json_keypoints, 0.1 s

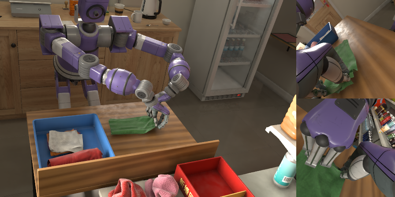R 585 250 43, 11 -2 -99, 13 99 -1, 0, tips 15 40 125, 19 53 126, 4 49 126, -13 47 122. L 494 252 42, 8 -11 -99, 6 99 -10, 0, tips 12 -37 125, 17 -50 125, 4 -52 126, -12 -47 122. Base. Camera 1634 -404 927, -75 41 -52, 39 91 16
{"right": {"points": [570.9, 253.0, 162.1, 583.3, 240.1, 43.0, 586.0, 259.9, 42.9], "thumb": [15.0, 39.5, 125.4], "index": [19.5, 52.5, 126.2], "middle": [4.2, 48.9, 126.2], "ring": [-12.9, 46.7, 121.9]}, "left": {"points": [484.0, 265.0, 160.7, 494.8, 261.9, 40.8, 493.7, 242.1, 42.9], "thumb": [11.8, -36.7, 125.4], "index": [17.0, -50.5, 125.4], "middle": [4.2, -51.8, 126.0], "ring": [-12.4, -47.2, 121.7]}, "base": [0.0, 0.0, 0.000]}

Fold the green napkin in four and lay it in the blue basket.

{"right": {"points": [572.2, 251.0, 174.2, 583.3, 236.7, 55.2, 585.6, 256.6, 54.7], "thumb": [17.2, 63.2, 115.6], "index": [19.5, 38.0, 120.8], "middle": [4.8, 41.0, 122.1], "ring": [-12.8, 47.4, 121.1]}, "left": {"points": [483.6, 262.7, 173.7, 494.4, 259.7, 53.8, 493.4, 239.9, 55.9], "thumb": [17.2, -63.0, 115.1], "index": [19.2, -36.4, 119.7], "middle": [4.7, -43.5, 121.9], "ring": [-12.4, -47.1, 121.7]}, "base": [0.0, 0.1, 0.000]}
